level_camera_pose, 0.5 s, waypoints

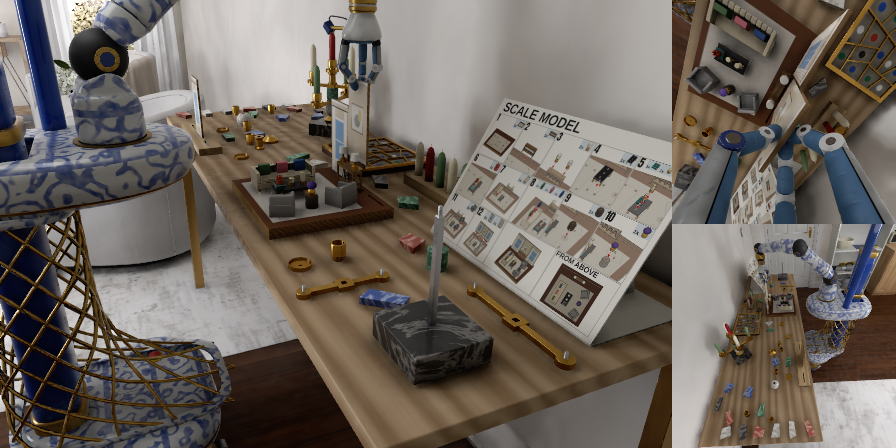R 53 204 1232, -2 100 -1, 92 3 39, 1, tips 0 -11 145, 5 6 144, -5 6 143. Base. Camera 1231, 0 40 92, 100 0 0
R513551558498600499592503539001t500500500i500500500m500500500 B500500500

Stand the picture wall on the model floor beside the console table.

R513562558498600499592502539014t500521486i479486483m520486483
